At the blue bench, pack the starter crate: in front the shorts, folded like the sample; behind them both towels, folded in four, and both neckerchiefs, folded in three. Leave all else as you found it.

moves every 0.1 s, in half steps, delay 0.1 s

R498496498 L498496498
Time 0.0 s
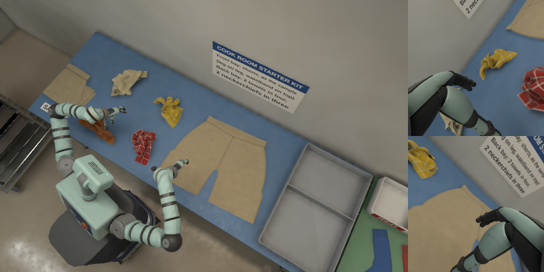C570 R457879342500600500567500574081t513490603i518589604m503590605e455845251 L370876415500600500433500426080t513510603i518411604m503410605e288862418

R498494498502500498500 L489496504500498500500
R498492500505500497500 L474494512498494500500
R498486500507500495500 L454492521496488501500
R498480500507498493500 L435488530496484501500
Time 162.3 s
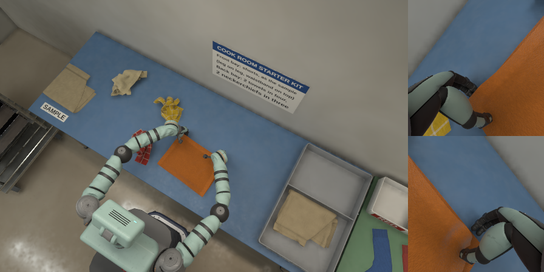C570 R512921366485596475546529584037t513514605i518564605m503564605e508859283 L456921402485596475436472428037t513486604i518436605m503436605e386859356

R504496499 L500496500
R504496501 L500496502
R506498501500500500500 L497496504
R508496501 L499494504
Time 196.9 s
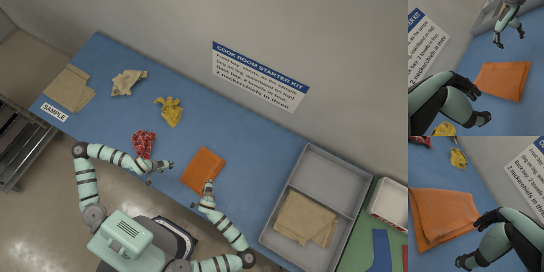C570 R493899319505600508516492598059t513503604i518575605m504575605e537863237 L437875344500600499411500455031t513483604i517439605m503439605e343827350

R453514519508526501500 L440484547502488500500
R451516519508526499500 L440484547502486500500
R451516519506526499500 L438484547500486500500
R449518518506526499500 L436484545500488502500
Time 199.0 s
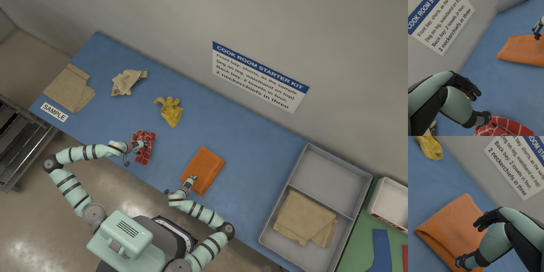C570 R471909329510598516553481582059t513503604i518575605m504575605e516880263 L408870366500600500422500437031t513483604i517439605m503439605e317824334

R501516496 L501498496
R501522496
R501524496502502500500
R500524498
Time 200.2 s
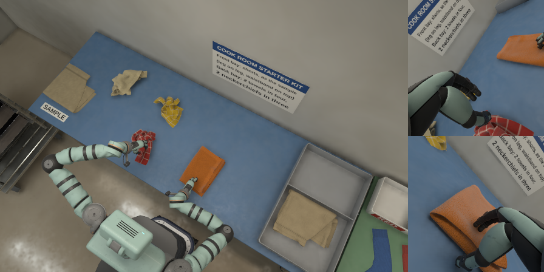C570 R470923329511598517555480581059t513504604i518576605m504575605e515884260 L408870365500600500422500437031t513483604i517439605m503439605e317824334

hold
Rt500505500i500495500m500495500
R502500500
Ri500495500m500495500
R500500498t500505500i500495500m500495500
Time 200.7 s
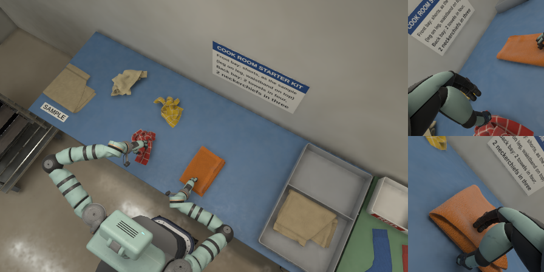C570 R471923329511598517555480581053t513507604i518573605m504572605e515884260 L408870366500600500422500437031t513483604i517439605m503439605e317824334

Rt500505500i500495500m500495500
Rt500505500i500495500m500495500
Rt500504500i500495500m500495500
Rt500504500i500495500m500495500
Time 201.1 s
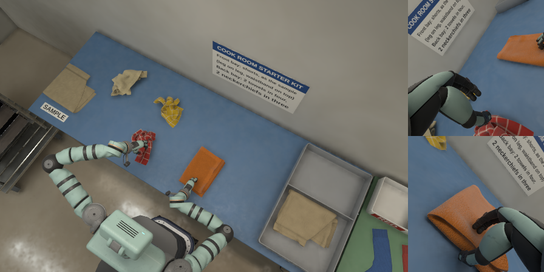C570 R471923329512598517555479581045t513512604i518569605m504569605e515884260 L408870366500600500422500437031t513483604i517439605m503439605e317824334

Rt500504500i500495500m500495500
Rt500504500i500495500m500495500
Rt500504500i500495500m500495500
Rt500504500i500495500m500495500
Rt500504500i500495500m500495500
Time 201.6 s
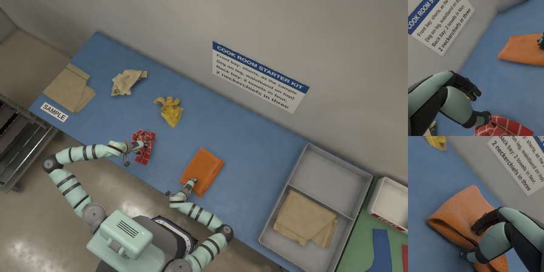C570 R471923329512598517555479581035t513516605i518564606m504564605e515884261 L408870366500600500422500437031t513483604i517439605m503439605e317824334

Rt499504500i500494500m500495500
Rt499504500i500494500m500495500
Rt499504500i500493500m500494500
Rt500505500i500493500m500494500
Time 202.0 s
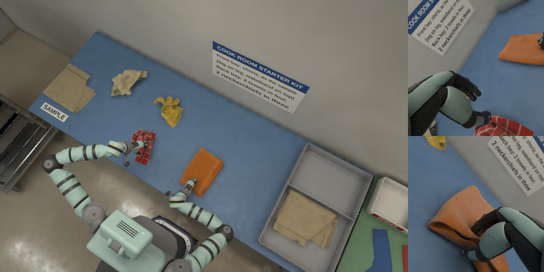C570 R471923329512598517555479581029t513520605i518561606m504561606e515884261 L408870366500600500422500437031t513483604i517439605m503439605e317824334

Rt500505500i500492500m500494500
Rt500505500i500491499m500494499
Rt500505500i500490499m500494500
Rt500505500i500495499m500494500
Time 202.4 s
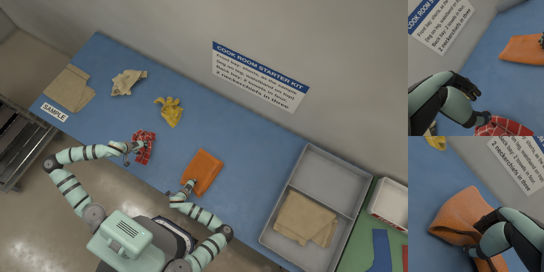C570 R471923329512598517555479581020t513524605i518555607m504556606e515884261 L408870366500600500422500437031t513483604i517439605m503439605e317824334

Rt500506500m500494500
Rt500507499m500498499
Rt500508499
Rt500510497i500492498m500494498
Rt502522491i499483494m500489496
Rt504533483i498475489m500485494
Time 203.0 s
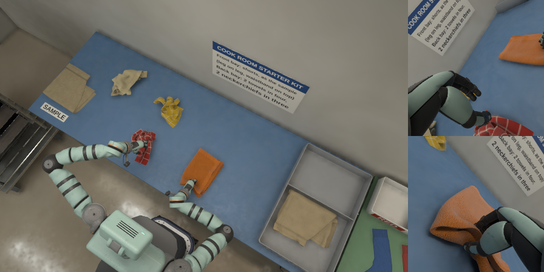C570 R471923329512598517555479581015t513527605i518554606m504555606e515884261 L408870366500600500422500437031t513483604i517439605m503439605e317824334

Rt505534481i498475488m500486494
hold
hold
R500504498
hold
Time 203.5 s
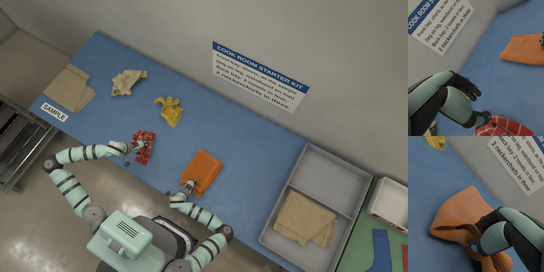C570 R471922329512598517555479581006t512532604i518550605m503552605e515884261 L408870365500600500422500437031t513483604i517439605m503439605e317824334

R500504500t505532482m501487495
hold
R502504500i498477488m501487494
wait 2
R502504500
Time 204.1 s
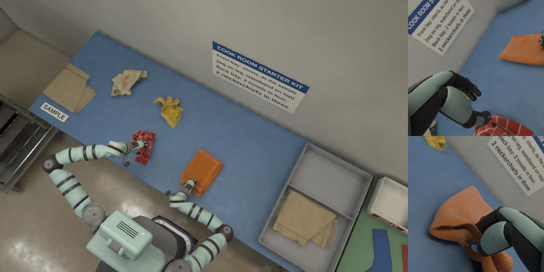C570 R471922330512598517555479581006t511532604i518550605m503551605e515884261 L408870365500600500422500437031t513483604i517439605m503439605e317824334

hold
R502504500
R502504500
R502504500
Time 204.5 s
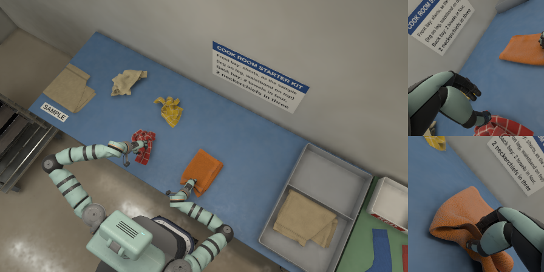C570 R471922330511598517555479581006t511532604i517550605m503551605e515884261 L408870365500600500422500437031t513483604i517439605m503439605e317824334

R502504500
R502504500
R502504500
hold
R502504500
R504504501
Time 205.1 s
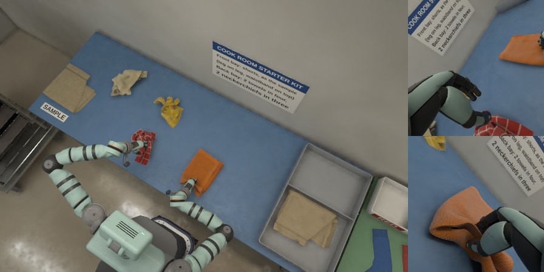C570 R471922330512598517555479581006t511532604i517550605m503551605e515884261 L408870365500600500422500437031t513483604i517439605m503439605e317824334

hold
hold
hold
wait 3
R504492501500500500500
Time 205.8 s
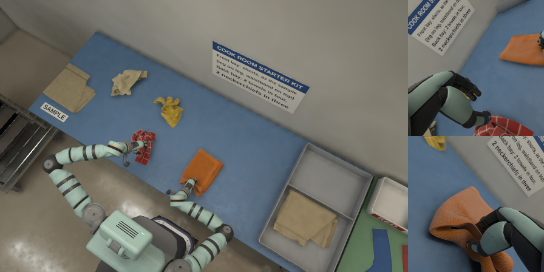C570 R471922331512598517555479581006t511532604i517549605m503551605e515884261 L408870365500600500422500437031t513483604i517439605m503439605e317824334

R506480503
R507464505502498498500i499477489
R511450506e511474508
R513446506502500498500e511470508
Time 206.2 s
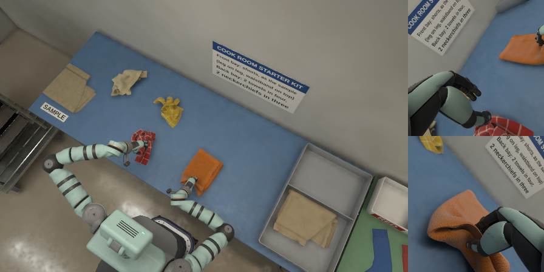C570 R473917332512598518554478581005t511532604i517549605m503551605e516882262 L408870366500600500422500437031t513483604i517439605m503439605e317824334

R513446506504500499500e509472507
R515448508505498497500
R515448508
R517450509504498499500
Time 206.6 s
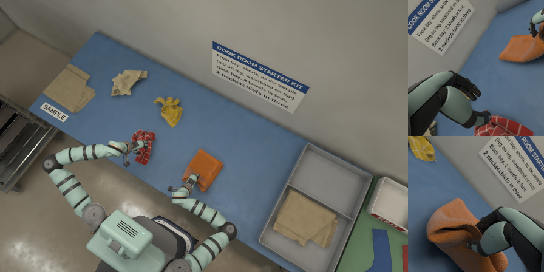C570 R476906334514597521553475581005t511532604i517549605m503551605e519876263 L408870366500600500422500437031t513483604i517439605m503439605e317824334

R519452509505498497500
R522454512505500497500 L501496496
R524454512505500497500
R527454510507500497500
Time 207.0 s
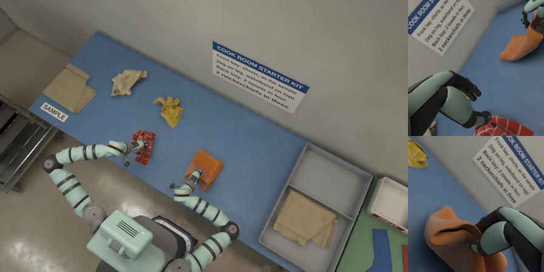C570 R480896338515596523552472581005t511532604i517549605m503551605e521871263 L408870366500600500422500437031t513483604i517439605m503439605e317824334

R529456511507498497500i499477488
R530456513505498497500m501487494e515468494
R532456513505500497500
R533458511507500497500
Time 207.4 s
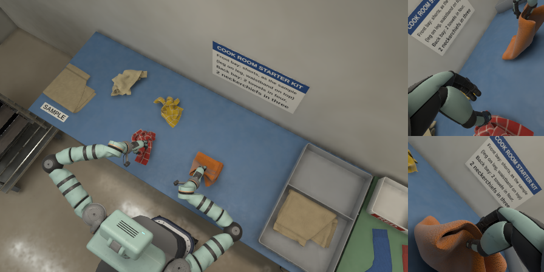C570 R487886341517595527550468580005t512532604i518549605m503551605e524864262 L408870366500600500422500437031t513483604i517439605m503439605e317824334

R533458511507498497500
R535458510505498497500t506532482
R535458510505498497500
R535458510507498495500
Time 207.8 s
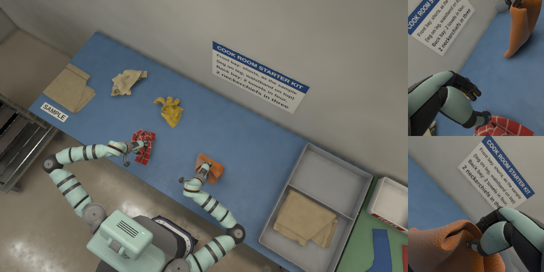C570 R494878344519593531549464580005t512532604i518549605m503551605e527859260 L408870366500600500422500437031t513483604i517439605m503439605e317824334

R533460509
R533460507505500497500
R533458507507500497500
R534458505507500497500
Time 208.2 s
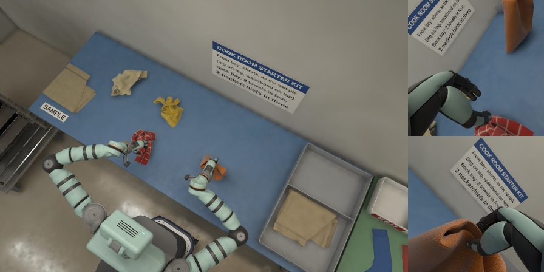C570 R502869347521592534547460578005t512533604i518549605m503551605e529855258 L408870366500600500422500437031t513483604i517439605m503439605e317824334

R534458503505498497500
R534460501505498497500
R534460501e508478487
R536460502504500499500e508478487
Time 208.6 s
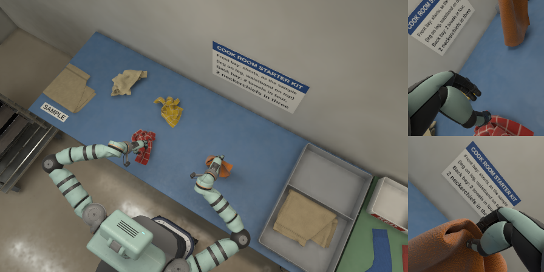C570 R510861349522590538545456578005t512533604i518549605m503551606e531851255 L408870366500600500422500437031t513483604i517439605m503439605e317824334

R536460500507500497500
R539460498
R539458498505500497500
R539460498505498497500
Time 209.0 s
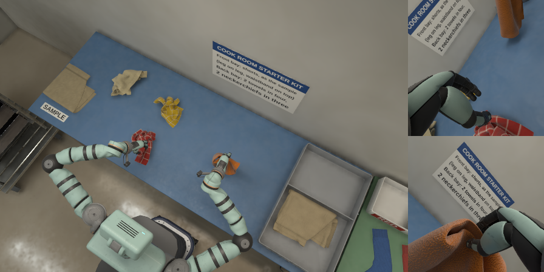C570 R518852349524589540545453576005t512533604i518549605m503551606e533847252 L408870366500600500422500437031t513483604i517439605m503439605e317824334

R537462498505498497500
R529468496504500499500
R521476495504500499500
R511486496
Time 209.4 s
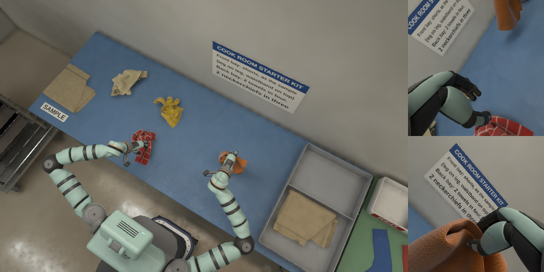C570 R526845349525587543543450575005t512533604i518549605m503551606e535844248 L408870365500600500422500437031t513483604i517439605m503439605e317824334

hold
hold
hold
hold
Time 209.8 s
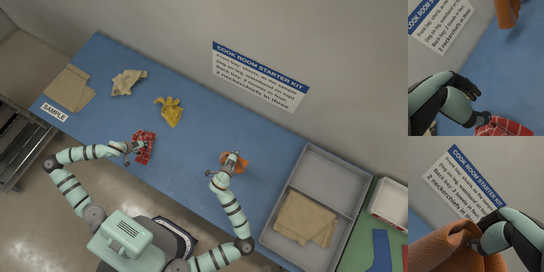C570 R527845349525587543543450575005t512533604i518549605m503551606e535844248 L408870365500600500422500437031t513483604i517439605m503439605e317824334

R498498498500500500500
hold
hold
hold
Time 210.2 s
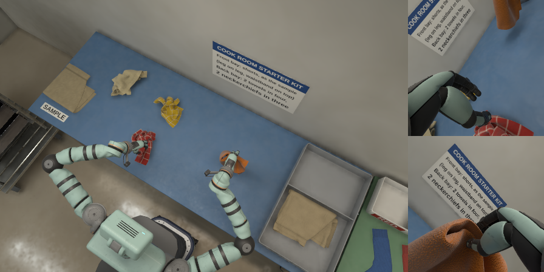C570 R526845349525587543543450575005t512533604i518549605m503551606e535844248 L408870365500600500422500437031t513483604i517439605m503439605e317824334

hold
hold
hold
hold
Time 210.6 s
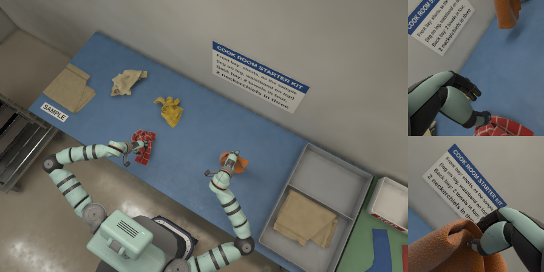C570 R526845349525587543543450575005t512533604i518549605m503551606e535844248 L408870365500600500422500437031t513483604i517439605m503439605e317824334

hold
hold
hold
hold
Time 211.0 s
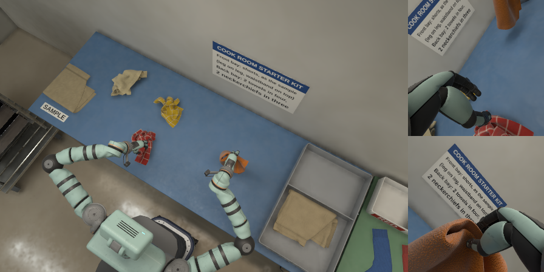C570 R526845349525587543543450575005t512533604i518549605m503551606e535844248 L408870365500600500422500437031t513483604i517439605m503439605e317824334

hold
hold
hold
hold
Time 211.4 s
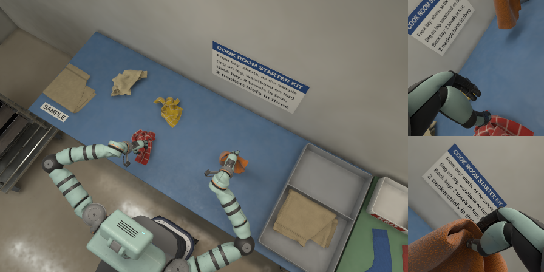C570 R526845349525587543543450575005t512533604i518549605m503551606e535844248 L408870365500600500422500437031t513483604i517439605m503439605e317824334

hold
hold
hold
hold
